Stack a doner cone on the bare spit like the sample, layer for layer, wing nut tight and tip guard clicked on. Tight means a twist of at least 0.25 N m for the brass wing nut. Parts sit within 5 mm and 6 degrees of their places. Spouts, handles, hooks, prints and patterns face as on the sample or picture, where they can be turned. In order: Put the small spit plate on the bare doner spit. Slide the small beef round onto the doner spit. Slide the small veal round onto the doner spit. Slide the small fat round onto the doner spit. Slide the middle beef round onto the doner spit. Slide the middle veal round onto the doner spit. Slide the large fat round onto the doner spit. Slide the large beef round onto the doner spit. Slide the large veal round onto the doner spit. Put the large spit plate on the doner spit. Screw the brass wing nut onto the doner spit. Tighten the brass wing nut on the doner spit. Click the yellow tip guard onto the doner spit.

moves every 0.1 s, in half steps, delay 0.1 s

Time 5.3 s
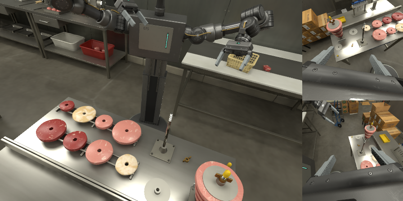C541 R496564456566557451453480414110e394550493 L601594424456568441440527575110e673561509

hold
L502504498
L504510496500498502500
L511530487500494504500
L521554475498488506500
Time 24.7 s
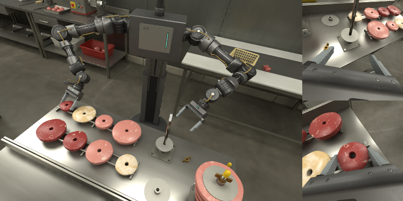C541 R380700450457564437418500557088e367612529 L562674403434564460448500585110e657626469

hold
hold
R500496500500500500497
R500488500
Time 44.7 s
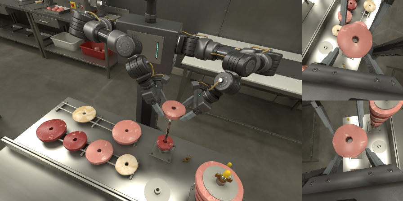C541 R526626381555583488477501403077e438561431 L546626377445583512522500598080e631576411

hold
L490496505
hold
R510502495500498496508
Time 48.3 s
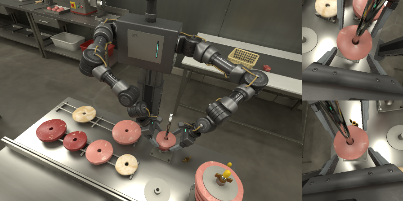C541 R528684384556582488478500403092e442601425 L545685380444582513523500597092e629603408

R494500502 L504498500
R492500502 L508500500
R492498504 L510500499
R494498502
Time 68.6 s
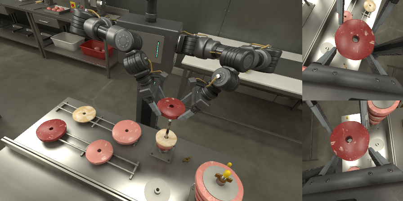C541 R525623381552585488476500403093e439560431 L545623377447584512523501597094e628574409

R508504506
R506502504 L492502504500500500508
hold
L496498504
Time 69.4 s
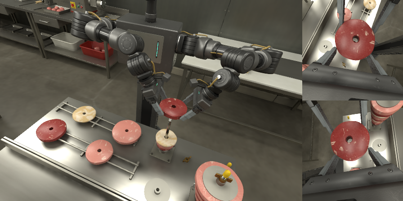C541 R526625383552584488477500403093e439562430 L546626379448585511522501597093e630575411

hold
hold
R508502502 L494500504
R508510502 L494508506
R508530502 L494528506
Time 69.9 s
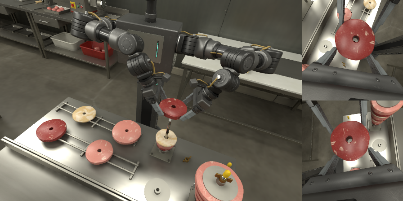C541 R526626383552584488477500403093e439562430 L546626379448585511522501597093e630575411

R508552502 L494552504
R508578500 L494578502
R508596500 L494596502e504540496
R508608500 L494608502e504540496
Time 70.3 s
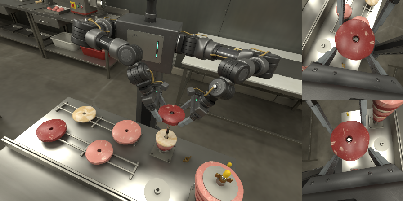C541 R526638384553584488477500403093e438568428 L546638379448585511522501597093e631580410

R508610502e507568486 L494608502
R508608502 L494606504
R508602504 L494602504
R508590504 L494590504
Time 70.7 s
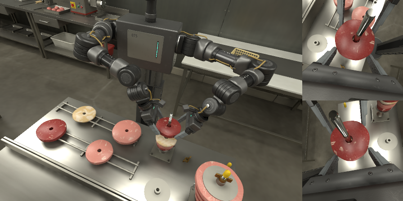C541 R526660384553584488477501403093e439582426 L546661379448585512522500597093e631588409

R506572502 L494570502
R506546500 L492546502
R506526502498498498517 L494526504500500502516
R506508502 L494508504
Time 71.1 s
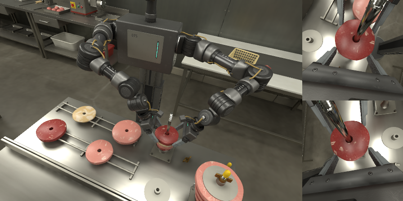C541 R526674383553584488477501403093e440593425 L546674379448585512522500597093e630595408

L494500504
hold
hold
L502500498
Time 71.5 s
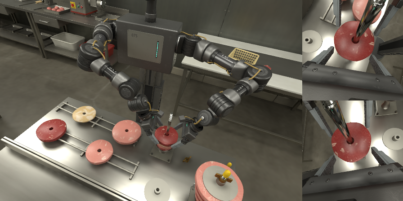C541 R527674384554584488478500403110e441594425 L546675379447584512523501597109e629596408

R496500502 L504500498
R492500504 L508500500
R490500503 L510498501
R492500502
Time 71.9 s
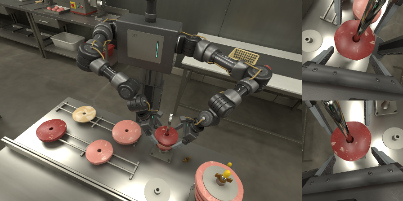C541 R526675384554584488478500403110e440594425 L547675379447584512523501597109e630596408

hold
hold
hold
R498498500 L502500500
R496496502 L502498500
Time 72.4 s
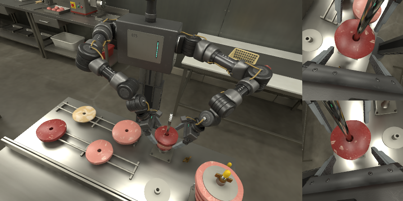C541 R526675384554584488478500403110e439594425 L547675379447584512523501597109e630596408

R492494502 L506494498
R488492503 L510488499
R482492503 L512474499502502498500
R474494503502502502500 L508458500
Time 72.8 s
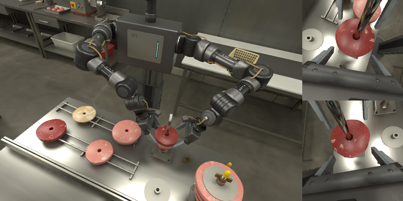C541 R524673385554584488478500403110e437593425 L549673379447584512523500597109e631596409

R460502498502504502500 L498430502502504494500
R450508497500506502500 L490408507503506490500
R438512497500508500500 L478394507505508488500
R428512496502510500500 L464394506505510490500
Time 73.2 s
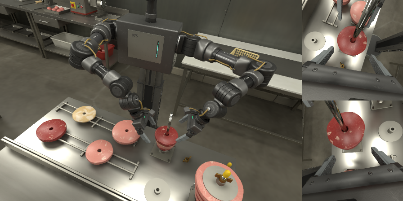C541 R516674384552584486474500403110e431592426 L549658379452586515526498597109e630589409

R416514494502512502500 L446402505507510490500e442436465
R408518491502512502500 L430416502506512492500e422438458
R402520491500512502500 L410442497506512494500e410452453
R400520491500512502500 L396466495506512496500
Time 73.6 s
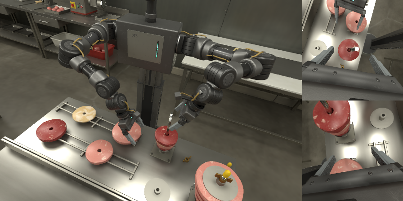C541 R498677383550585483466501406110e418593428 L537639380458588522533492594109e619577402

R404518493502512502500 L388494492506510498500
R410516493502512502500 L388514488504510502500
R418516494502512502500 L393534484502510504500
R426514494500510502500 L399546483500508504500
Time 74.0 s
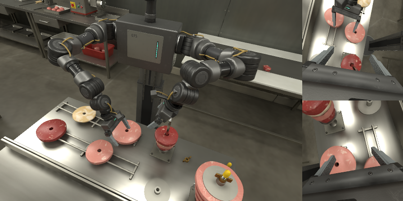C541 R479681382547586479458501409110e405595433 L514639378461588528540489591109e598574393

R430514494500510502500 L403558481500508504500
R434512495500508502500e465500520 L407566479498508504500
R436512495500508500500e467496516 L411572477498508506500
R438510495500508500500 L415574476496508506500
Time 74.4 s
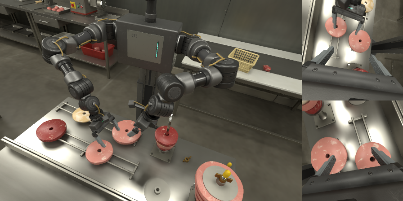C541 R464684381545586476453501412110e396596438 L494650375461587531546489588109e577580387

R440512495500508502500 L421580474496508506500
R442510495500508502500 L423582472494508504500
R442512497500508500500 L427588470494508504500
R444510497500508500500 L432588468492508506500
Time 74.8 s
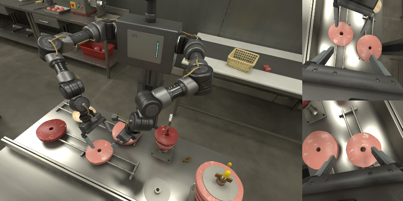C541 R452686380543586474447500415110e390596442 L478667370460586531551493585109e557589387

R448510495500508500500 L442586469492508504500
R458508496500506500500 L453576472492506504500
R468506498500504500500 L465562476494506504500
R476504499500504502500 L475550481494504502500
